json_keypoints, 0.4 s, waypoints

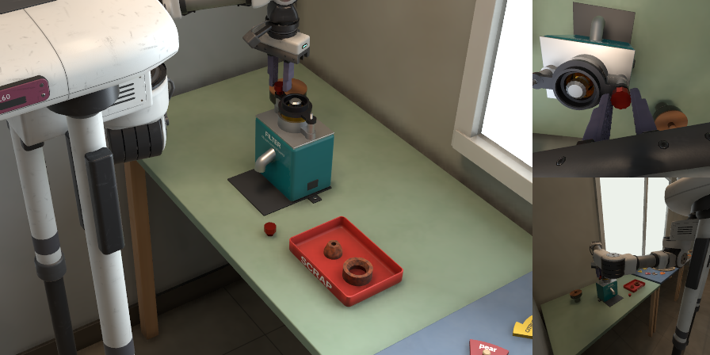R 689 215 223, 0 0 -100, -36 93 0, 25. Base. Camera -245 -1120 1212, 44 66 -61, 83 -55 2
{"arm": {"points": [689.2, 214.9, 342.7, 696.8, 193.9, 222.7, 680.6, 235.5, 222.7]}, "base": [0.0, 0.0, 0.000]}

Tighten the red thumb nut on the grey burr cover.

{"arm": {"points": [689.2, 215.4, 342.7, 683.3, 206.2, 222.7, 694.1, 223.0, 222.6]}, "base": [0.0, -0.1, 0.000]}
